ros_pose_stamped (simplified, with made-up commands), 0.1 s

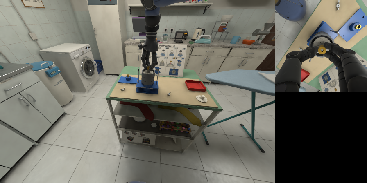R 740 -8 197, 0 -1 -100, 82 58 -1, 13, tips 0 -18 176, 15 17 177, -15 17 178. Base. Camera 141 6 464, 77 8 -63, 11 -99 0
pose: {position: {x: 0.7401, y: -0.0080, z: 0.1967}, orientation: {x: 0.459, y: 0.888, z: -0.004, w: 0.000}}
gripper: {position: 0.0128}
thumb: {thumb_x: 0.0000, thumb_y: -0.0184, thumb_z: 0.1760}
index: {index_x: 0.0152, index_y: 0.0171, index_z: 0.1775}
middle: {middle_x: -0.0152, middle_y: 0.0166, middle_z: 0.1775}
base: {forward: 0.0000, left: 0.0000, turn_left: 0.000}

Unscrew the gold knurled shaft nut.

pose: {position: {x: 0.7413, y: -0.0092, z: 0.1975}, orientation: {x: 0.256, y: 0.967, z: -0.003, w: 0.000}}
gripper: {position: 0.0001}
thumb: {thumb_x: 0.0000, thumb_y: -0.0071, thumb_z: 0.1720}
index: {index_x: 0.0152, index_y: 0.0090, index_z: 0.1754}
middle: {middle_x: -0.0152, middle_y: 0.0084, middle_z: 0.1747}
